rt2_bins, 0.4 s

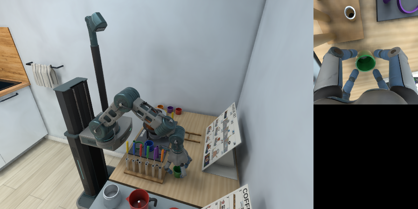R 578 -142 896, 6 12 -99, 80 59 12, 69, tips 0 -44 157, 44 0 158, 0 44 157, -44 0 157. Base. Camera 655 -794 1671, -26 83 -49, 95 30 0

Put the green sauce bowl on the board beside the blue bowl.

0 127 128 124 128 128 128 148 128 130 128 126 128 128 128 126 128 130 128 128 128 128 128
